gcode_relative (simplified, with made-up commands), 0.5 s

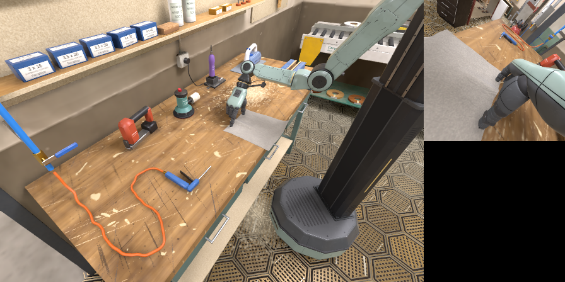R 550 -228 917, 1 1 -100, 71 71 1, 78, tips 19 -12 148, 19 116 150, 8 52 90, -13 48 80. Camera 812 665 1593, -10 -73 -67, -99 16 -3

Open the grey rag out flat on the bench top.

G91 G1 X45.8 Y-42.7 Z0.6 A0.0 B0.0 C0.0 S75.5
